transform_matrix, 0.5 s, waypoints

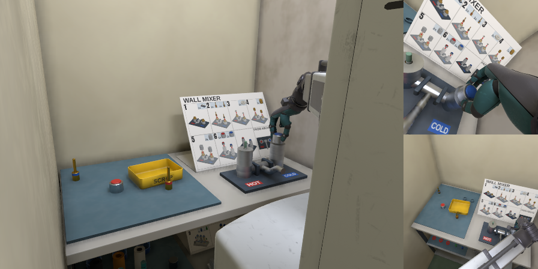R 649 -315 142, 1 0 -100, 100 0 1, 34, tips 15 23 122, 24 71 123, 6 72 122, -8 30 73, -17 31 65. Base. Camera -147 353 433, 88 -39 -28, -40 -92 2
matrix: -0.001 1.000 0.005 0.649 1.000 0.001 0.002 -0.315 0.002 0.005 -1.000 0.142; gripper: 0.034; thumb: 0.015 0.023 0.122; index: 0.024 0.071 0.123; middle: 0.006 0.072 0.122; ring: -0.008 0.030 0.073; little: -0.017 0.031 0.065
base: 0.000 0.000 0.000

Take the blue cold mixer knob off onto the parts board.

matrix: 0.047 0.999 0.006 0.650 0.999 -0.047 0.002 -0.310 0.003 0.006 -1.000 0.186; gripper: 0.019; thumb: 0.016 0.037 0.119; index: 0.023 0.064 0.122; middle: 0.006 0.066 0.121; ring: -0.008 0.028 0.066; little: -0.016 0.030 0.059
